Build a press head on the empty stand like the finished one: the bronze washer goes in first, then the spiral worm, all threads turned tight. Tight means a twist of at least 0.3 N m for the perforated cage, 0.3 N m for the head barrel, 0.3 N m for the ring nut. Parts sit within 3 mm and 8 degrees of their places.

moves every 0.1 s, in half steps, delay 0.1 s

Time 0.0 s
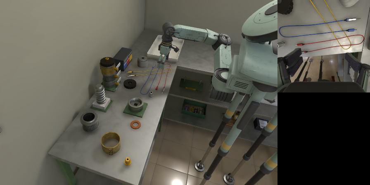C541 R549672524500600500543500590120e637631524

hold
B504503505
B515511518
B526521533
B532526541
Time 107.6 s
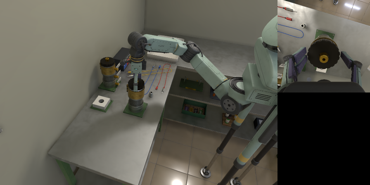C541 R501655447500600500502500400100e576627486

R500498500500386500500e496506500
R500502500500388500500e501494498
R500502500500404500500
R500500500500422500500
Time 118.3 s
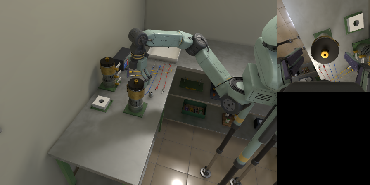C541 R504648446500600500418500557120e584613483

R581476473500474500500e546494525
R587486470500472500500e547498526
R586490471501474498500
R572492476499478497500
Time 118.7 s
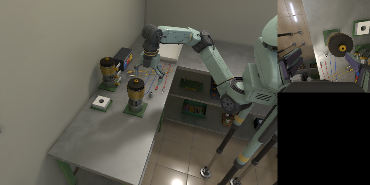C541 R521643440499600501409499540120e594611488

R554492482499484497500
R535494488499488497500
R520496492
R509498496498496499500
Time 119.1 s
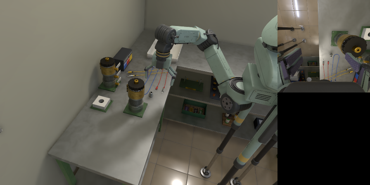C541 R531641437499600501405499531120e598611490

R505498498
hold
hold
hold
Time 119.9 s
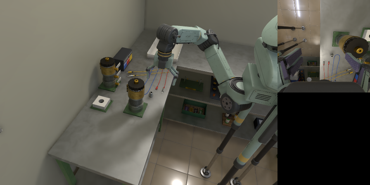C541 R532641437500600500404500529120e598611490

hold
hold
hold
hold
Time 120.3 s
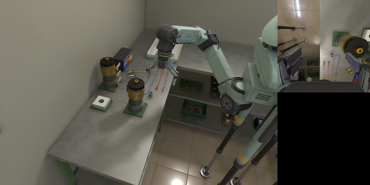C541 R532641437500600500404500529120e598611490

done
